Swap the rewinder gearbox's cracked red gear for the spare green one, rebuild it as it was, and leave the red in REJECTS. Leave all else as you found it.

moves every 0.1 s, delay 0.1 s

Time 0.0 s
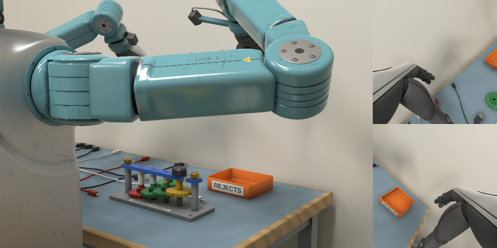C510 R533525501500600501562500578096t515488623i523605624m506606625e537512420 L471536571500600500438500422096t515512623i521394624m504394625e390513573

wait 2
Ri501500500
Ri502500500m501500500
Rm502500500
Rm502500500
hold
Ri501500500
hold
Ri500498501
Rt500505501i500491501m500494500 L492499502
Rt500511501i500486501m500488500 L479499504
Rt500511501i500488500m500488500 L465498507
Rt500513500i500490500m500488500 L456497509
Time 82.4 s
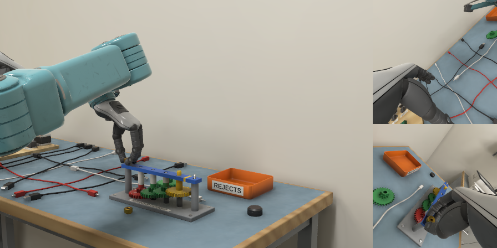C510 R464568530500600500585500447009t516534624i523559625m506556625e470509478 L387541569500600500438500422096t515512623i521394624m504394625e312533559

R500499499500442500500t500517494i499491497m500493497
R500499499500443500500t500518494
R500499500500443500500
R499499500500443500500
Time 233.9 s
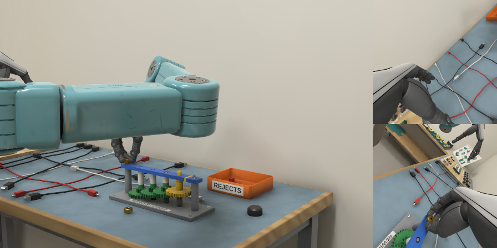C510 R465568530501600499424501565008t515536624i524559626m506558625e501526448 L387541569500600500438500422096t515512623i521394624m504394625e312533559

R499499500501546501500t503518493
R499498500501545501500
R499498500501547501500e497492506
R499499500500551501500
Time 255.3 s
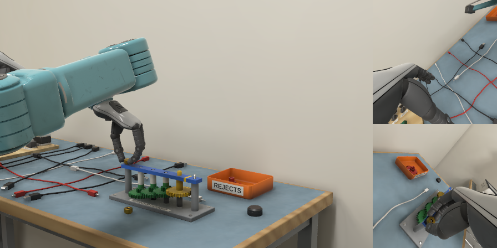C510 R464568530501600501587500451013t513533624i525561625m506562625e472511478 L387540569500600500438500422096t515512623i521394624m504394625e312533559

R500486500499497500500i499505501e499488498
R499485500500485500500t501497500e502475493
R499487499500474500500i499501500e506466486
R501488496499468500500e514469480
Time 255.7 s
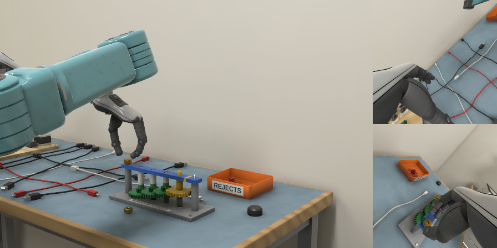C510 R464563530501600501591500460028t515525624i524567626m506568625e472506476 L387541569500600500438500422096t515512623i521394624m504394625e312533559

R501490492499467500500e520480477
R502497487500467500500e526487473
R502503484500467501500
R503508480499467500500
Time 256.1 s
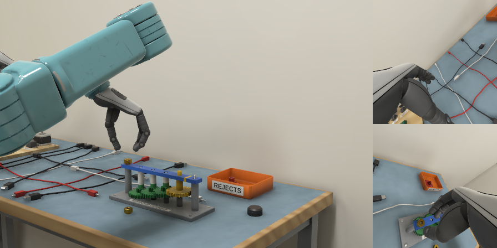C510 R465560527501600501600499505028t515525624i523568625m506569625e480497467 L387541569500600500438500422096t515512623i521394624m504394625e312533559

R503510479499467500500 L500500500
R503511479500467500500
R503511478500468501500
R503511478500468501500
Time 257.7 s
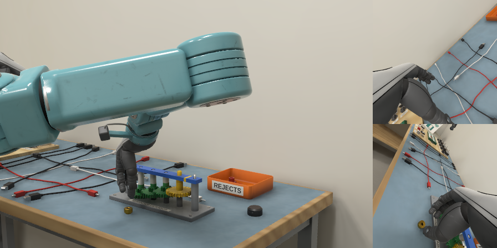C510 R468579501499600499463500593028t515525624i523568625m506569625e508510417 L387541569500600500438500422096t515512623i521394624m504394625e312533559

hold
hold
hold
R499506499
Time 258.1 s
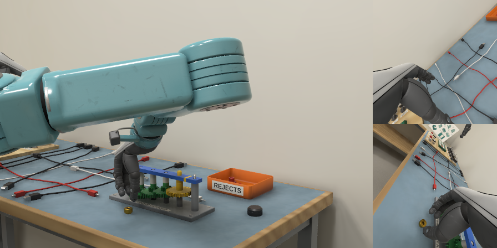C510 R468580501500600499453500588028t515525624i523568625m506569625e508512418 L387541569500600500438500422096t515512623i521394624m504394625e312533559

R498511498t500502500i500497500m500497500
R498515498t500504500i500495500m500495500
R499515499t500504500i500495500
R500513500t500504500i500495500m500495500
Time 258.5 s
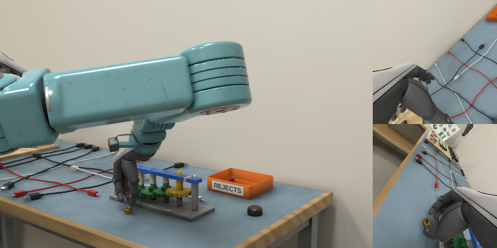C510 R468584501500600499453501588024t515527624i523566626m506566625e508513418 L387541569500600500438500422096t515512623i521394624m504394625e312533559

R500508501t500504500i500495500m500495500
R500504500i500494500m500495500
Rt500503500i500494500m500495500
Rt500504500i500494500m500495500
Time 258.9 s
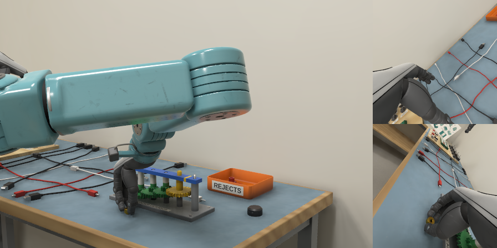C510 R468588501500600499453501588013t515532624i524559626m506560625e508515419 L387541569500600500438500422096t515512623i521394624m504394625e312533559

Rt500503499i500498499m500499499
Rt501511497i499496498m500496498
Rt502518494i498493497m500493496
Rt502519494i498492497m500492496
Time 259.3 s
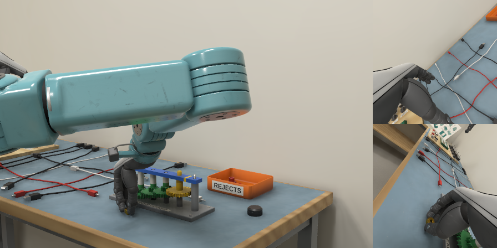C510 R468588501500600499453501588010t515532624i524557626m506558625e508515419 L387541569500600500438500422096t515512623i521394624m504394625e312533559

R500496500500497500500i498490496m499490495
R501489500500492500500i498489496
R506480501500487500500
R513472500500483500500m500491496
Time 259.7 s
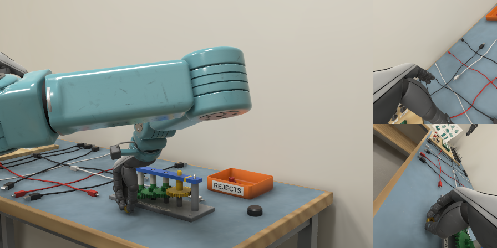C510 R468586501500600499448501586007t516534624i524556625m506558625e508515419 L387541569500600500438500422096t515512623i521394624m504394625e312533559

R523468499500480500500
R534469498500478500500e500499499
R541470498500477500500e500499504
R543471498500477500500e499497511
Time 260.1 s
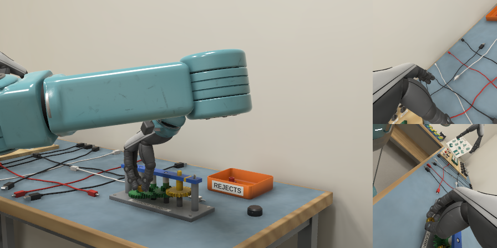C510 R477574500500600499427500568007t516534624i524556625m506558625e508515417 L387541569500600500438500422096t515512623i521394624m504394625e312533559

R543472498499478500500
R542473498499478499500
R537483498500478499500
R530499499500478499500
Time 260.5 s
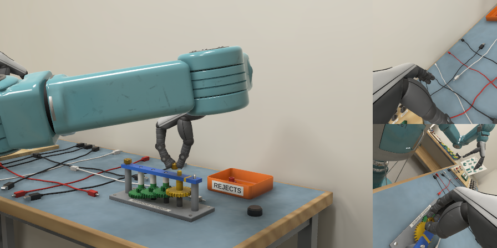C510 R494561499499600500409499541007t516534624i524556625m506558625e508513423 L387540569500600500438500422096t515512623i521394624m504394625e312533559

R520511499499479499500t501518493
R509515499499482499500
R502512500499488499500
R500506500500494499500
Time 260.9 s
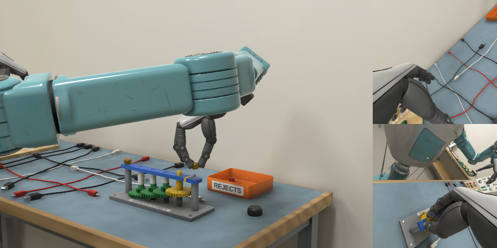C510 R503563498499600500401499513007t515535624i524556625m506558625e506516433 L387541569500600500438500422096t515512623i521394624m504394625e312534559

hold
hold
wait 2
R499501500
R499503500
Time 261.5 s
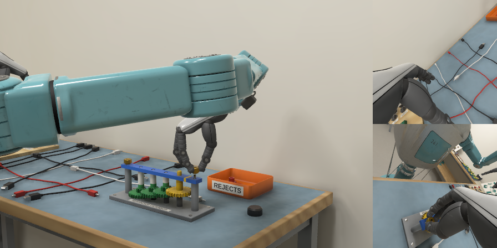C510 R503565498500600500400500508007t515535624i524556625m506558625e506517435 L387541569500600500438500422096t515512623i521394624m504394625e312533559

R499505500
R500505500e500499501
R500504500500501499500
R500502500500506499500
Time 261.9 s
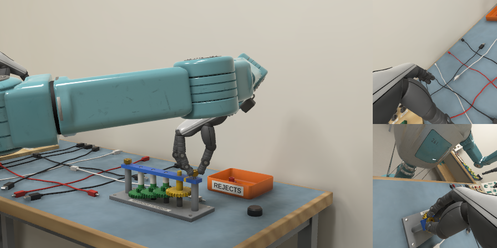C510 R503566498499600500400499508007t515535624i524556625m506558625e506517435 L387541569500600500438500422096t515512623i521394624m504394625e312533559

R501500500500514500500
R501500500500530500500
R501500500500545500500e507495455
R501500500501553500500
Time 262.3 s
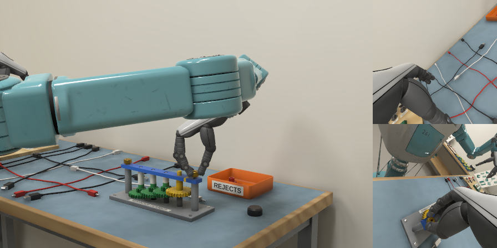C510 R503567498500600499404501530007t515535624i524555625m506558625e507517428 L387541569500600500438500422096t515512623i521394624m504394625e312533559

R501500500501554500500
R501500500501552500500e499491460
R501499500501548500500e496483469 Le501502501
R500499500501545500500t503517494
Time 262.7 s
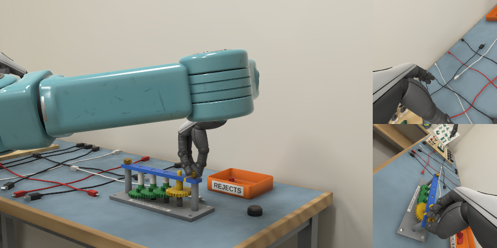C510 R503567498500600499450501587007t515535624i524556625m506558625e508514410 L387541569500600500438500422096t515512623i521394624m504394625e312533559

R500499500501542500500
R500499500501541500500e498493494
R500500500501542500500e501502502
R500500500500545500500
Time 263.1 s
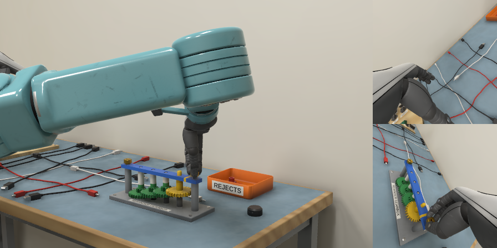C510 R503567499500600499510501599007t515535624i524556625m506558625e507508404 L387541569500600500438500422096t515512623i521394624m504394625e312534559

R500499500500548500500
R500500500500551500500
R500500500500554500500e496485544
R500500500500555500500
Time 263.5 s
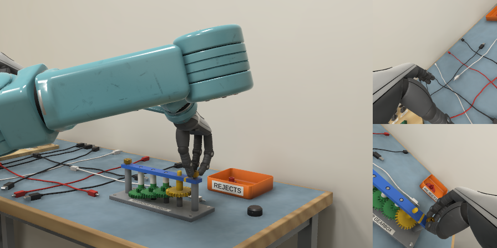C510 R503567499500600499570501571007t515535624i524556625m506558625e507507412 L387541569500600500438500422096t515512623i521394624m504394625e312533559

R500500500500555500500
R501500500500555500500e487495550
R501500500500555499500
R501500500500555499500e483495544
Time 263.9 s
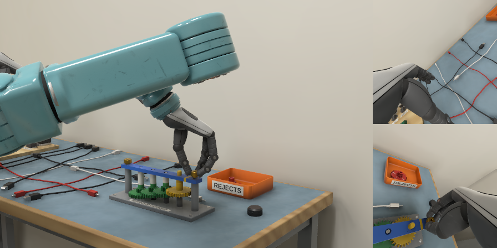C510 R503567499499600500600501500007t515534624i524556625m506558625e503503432 L387541569500600500438500422096t515512623i521394624m504394625e312534559

R501500499500555500500e480491539 Le500501500
R501500499500555500500e479490535
R501500500500543499500
R500500500500521499500
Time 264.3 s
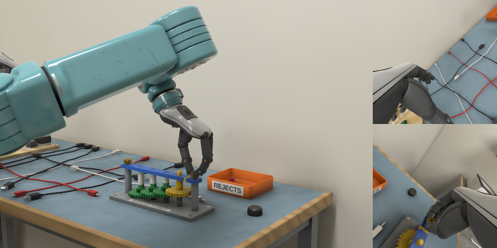C510 R503567499500600499570500428007t515534624i524556625m506557625e496500449 L387541569500600500438500422096t515512623i521394624m504394625e312534559

hold
R500500499500500500500
hold
Rt502514496i498492497m500493497
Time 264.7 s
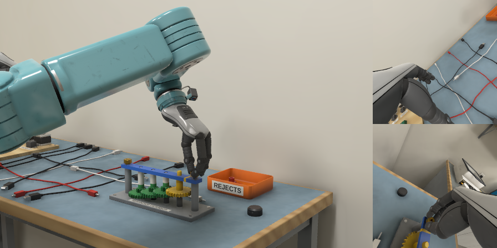C510 R503567499500600499555499416007t515534624i524556625m506557625e494501452 L387541569500600500438500422096t515512623i521394624m504394625e312533559

R500500500500499500500t501505499i499497499m500498499
R500500500500498500500t500499500i500501500m500501500
R500500500500498500500i500502500m500502500
R500500500500494501500t500499500i500502500m500502500
R500500500500475501500t500498500i500502500m500502500e503490488
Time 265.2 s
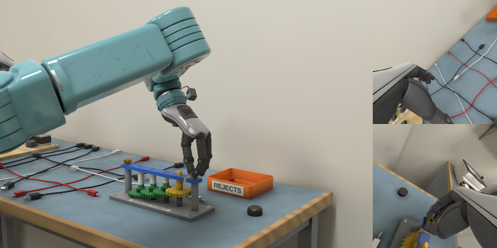C510 R503567499500600499557499418011t515532624i525557626m506559625e494500452 L387541569500600500438500422096t515512623i521394624m504394625e312533559

R499500500500455500500t500495500i500507500m500506500
R499500499500445500500t500494500i499508500m500507500
R499500499500443500500t500497500m500505500
R500499499500443500500m500501500e515496454
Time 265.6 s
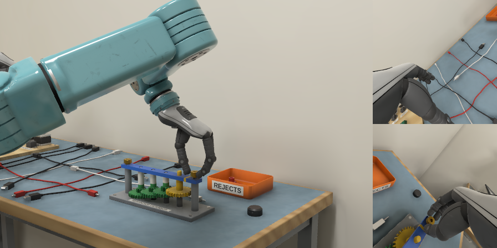C510 R503567499500600499591499458021t515528624i524563626m506565625e497497443 L387541569500600500438500422096t515512623i521394624m504394625e312533559

R500499500500443501500t500501500
R499500500500443501500e514508446
R500500499500444500500i500499500
R500499499500445500500
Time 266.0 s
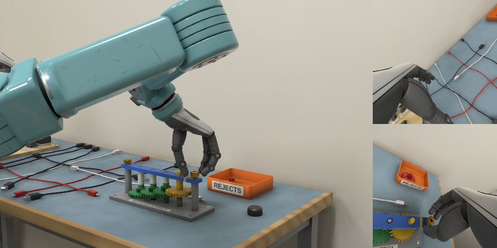C510 R503567499500600499592501539023t515527624i524566626m506566625e503497423 L387541569500600500438500422096t515512623i521394624m504394625e312534559

R501500499500448500500e507525458
R502500499500452501500
R502501499500456501500
R502500501500459500500
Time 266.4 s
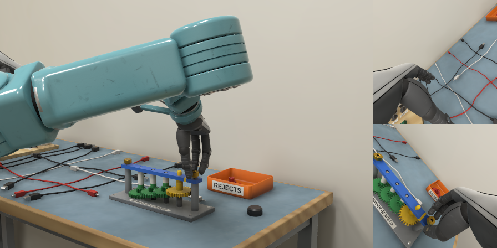C510 R503567498500600499540501592023t515528624i524565626m506566625e506506406 L387540569500600500438500422096t515512623i521394624m504394625e312534559

R502500501500459500500e504515499
R501500501500458500500e505524506 Le501503501
R501501500500456500500e506530514 Le500499500
R501501500500450500500
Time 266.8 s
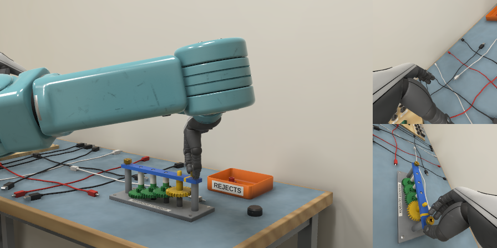C510 R503567499500600499481501598023t515528624i524565626m506566625e508513405 L387541569500600500438500422096t515512623i521394624m504394625e313534559

R500501500500445500500t500504500i500495500m500496500
R500500501500442500500i500494500m500495500
R500500501500442500500t500504500i500494500m500495500
R499500501499442500500t500504500i500498500m500495500
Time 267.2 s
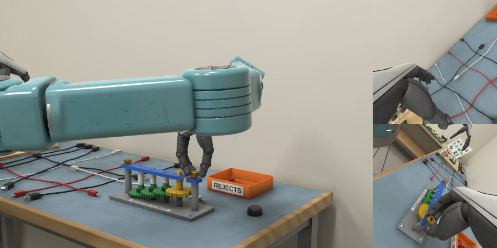C510 R503567498500600500419500558017t515530624i524562626m506563625e509520419 L387541569500600500438500422096t515512623i521394624m504394625e312534559

R500501500499451499500t500504500i500499499m500495500
R500501500499473499500t500504500m500495500
R500500499500501499500t500504499i499495499m500498499e501496500
R501500499500530499500t500512496i499492498m500496497e508496469
